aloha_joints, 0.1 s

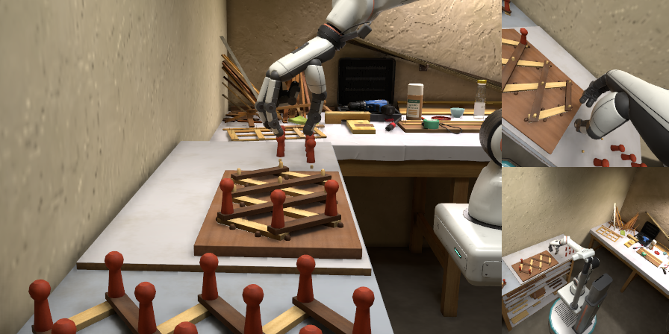R joints 8 -18 123 5 46 -39, 523 0 130, 1 1 -100, 99 16 2, 43, tips 21 34 176, 33 99 178, 9 99 177, -14 57 93, -30 56 84. Torso joints 401. Base. Camera 543 1243 363, 5 -97 -25, -100 -5 -1
[0.136, -0.314, 2.155, 0.092, 0.796, -0.675, 0.32, 0.021, 0.034, 0.176, 0.033, 0.099, 0.178, 0.009, 0.099, 0.177, -0.014, 0.057, 0.093, -0.030, 0.056, 0.084, 0.401, 0.000, 0.000, 0.000]

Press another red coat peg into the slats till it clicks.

[0.267, -0.336, 2.191, 0.133, 0.810, -0.789, 0.32, 0.021, 0.034, 0.176, 0.033, 0.099, 0.177, 0.009, 0.099, 0.177, -0.014, 0.057, 0.093, -0.031, 0.056, 0.084, 0.401, 0.000, 0.000, 0.000]
